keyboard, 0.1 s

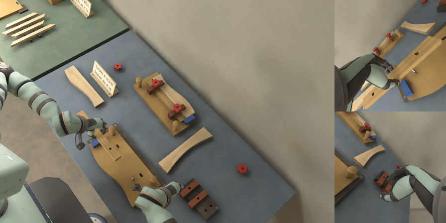R 64 1105 327, 0 100 0, 77 0 64, 34, tips 13 16 105, 18 63 105, 3 63 105. L -210 1119 565, 1 100 -1, -74 0 -67, 22, tips 13 -20 105, 18 -55 106, 3 -56 105. Base. Camera 2066, 4 86 52, 100 -5 0

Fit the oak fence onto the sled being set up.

L> d21 f1 s19 e1 x15
